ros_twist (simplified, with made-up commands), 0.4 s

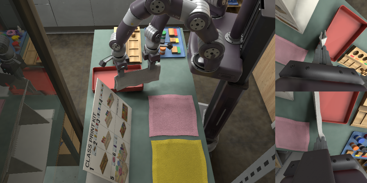R 316 162 169, 0 0 -100, 60 -80 0, 4. L 453 254 169, -2 0 -100, 60 -80 -1, 5. Base. Camera 161 998 1120, 15 -56 -81, -96 -26 0

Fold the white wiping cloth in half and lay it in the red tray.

right_twist: {linear: {x: 0.000, y: 0.000, z: 0.000}, angular: {x: 0.00, y: 0.00, z: 0.00}}
right_gripper: {position: 0.000}
left_twist: {linear: {x: 0.000, y: 0.000, z: 0.000}, angular: {x: 0.00, y: 0.00, z: 0.00}}
left_gripper: {position: 0.000}
cmd_vel: {linear: {x: 0.019, y: 0.040}, angular: {z: -0.070}}
